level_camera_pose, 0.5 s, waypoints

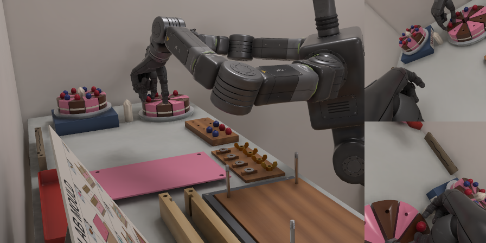R -151 401 1733, 0 100 0, -67 0 -74, 17, tips 15 24 125, 15 70 126, 7 43 74, -10 40 66, -21 39 59. L -103 324 1395, 0 100 0, 67 0 -74, 53, tips 15 -1 124, 15 -93 125, 6 -44 74, -10 -40 66, -21 -39 59. Base. Camera 1337, -2 28 96, 100 7 0
R462600683500600500433500426017t500500500i500500500m500500500r500500500l500500500 L474581599500600500567500426053t500500500i500500500m500500500r500500500l500500500 B500500500

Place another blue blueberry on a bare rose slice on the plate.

R477594667500600500438500421018 Lt500501500r500500499
